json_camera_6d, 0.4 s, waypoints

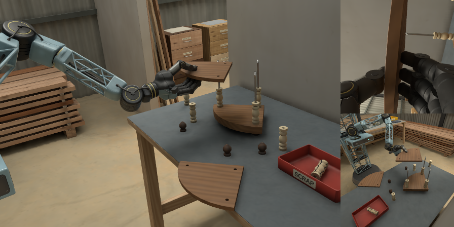R 93 -158 1418, 86 -37 35, 20 88 43, 9, tips 0 -21 175, 30 12 178, 0 12 178, -30 11 178. Base. Camera 684, -10 -91 -39
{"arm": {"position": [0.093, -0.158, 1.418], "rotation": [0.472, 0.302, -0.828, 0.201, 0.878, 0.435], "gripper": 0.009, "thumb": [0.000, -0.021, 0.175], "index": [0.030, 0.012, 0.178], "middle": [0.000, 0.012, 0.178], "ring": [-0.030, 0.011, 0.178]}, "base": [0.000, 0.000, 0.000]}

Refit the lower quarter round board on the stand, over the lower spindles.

{"arm": {"position": [0.227, -0.210, 1.424], "rotation": [0.473, 0.302, -0.828, 0.205, 0.876, 0.437], "gripper": 0.000, "thumb": [0.000, -0.001, 0.166], "index": [0.030, 0.001, 0.173], "middle": [0.000, 0.001, 0.173], "ring": [-0.030, -0.003, 0.173]}, "base": [0.000, 0.000, 0.000]}
